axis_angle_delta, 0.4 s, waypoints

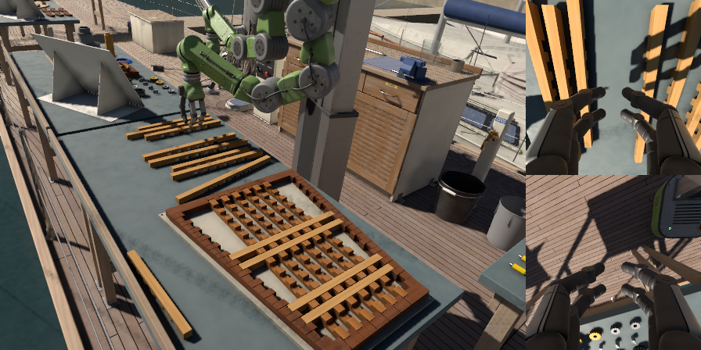R 215 -608 85, 0 0 -100, 0 100 0, 23, tips 18 -19 146, 18 19 146, -18 19 146, -18 -19 146. L 379 -58 68, 0 1 -100, -34 94 1, 22, tips 19 19 146, 18 -19 147, -18 -19 146, -18 19 147. Base. Camera 523 1213 633, -27 -81 -52, -96 28 7

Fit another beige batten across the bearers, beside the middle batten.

right position: 0.0 0.0 0.0; gripper: 2.3; thumb: 0.0 0.0 0.1; index: 0.0 0.0 0.0; middle: 0.0 0.0 0.0; ring: 0.0 0.0 0.0
left position: -3.8 -7.8 -0.5; rotation: -0.96 0.26 -0.12 0.5; gripper: 2.2; thumb: 0.0 -0.1 0.0; index: 0.0 0.0 0.0; middle: 0.0 0.0 0.0; ring: 0.0 0.0 0.0
base: 0.0 0.0 0.0
